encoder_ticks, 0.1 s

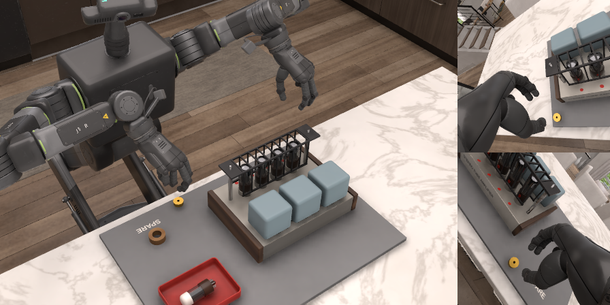R joints 121 45 -87 128 81 -80 66, 419 -98 100, 0 -1 -100, 95 32 0, 35, tips 15 22 124, 23 72 125, 7 72 125, -10 40 66, -22 39 60. L joints 141 57 -97 115 87 -95 71, 456 258 190, 0 -1 -100, -96 -28 0, 41, tips 15 -19 124, 24 -75 125, 7 -75 125, -10 -41 66, -21 -39 59. Torso joints 198. Base. Camera 1252 -612 1076, -57 47 -67, 64 77 -1
3427,2566,1063,3500,2974,1137,2802,35,15,22,124,23,72,125,7,72,125,-10,40,66,-22,39,60,3647,2698,945,3352,3043,968,2852,41,15,-19,124,24,-75,125,7,-75,125,-10,-41,66,-21,-39,59,198,0,0,2048

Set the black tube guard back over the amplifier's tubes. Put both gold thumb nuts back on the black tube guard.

3392,2571,1050,3514,2934,1169,2793,35,15,22,124,23,71,125,7,72,125,-10,41,66,-21,39,60,3601,2725,913,3410,2980,968,2945,30,16,-29,122,23,-69,125,6,-70,124,-10,-41,65,-21,-39,59,199,0,0,2048
